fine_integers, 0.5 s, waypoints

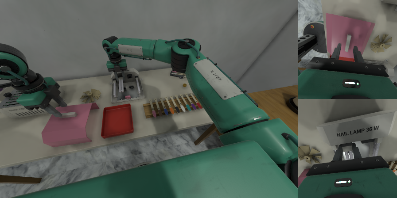R 693 61 72, -4 -1 -100, 1 -100 1, 31. L 432 294 147, 0 0 -100, 100 -5 0, 40. Base. Head -12 49. Camera 127 -14 482, 65 -13 -75, -20 -98 0
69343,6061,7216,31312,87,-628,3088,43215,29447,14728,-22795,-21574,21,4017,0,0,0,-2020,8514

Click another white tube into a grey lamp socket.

69001,6019,7171,31349,3,-296,0,43410,29451,14622,-22790,-21566,43,4017,130,20,7,-1998,8506
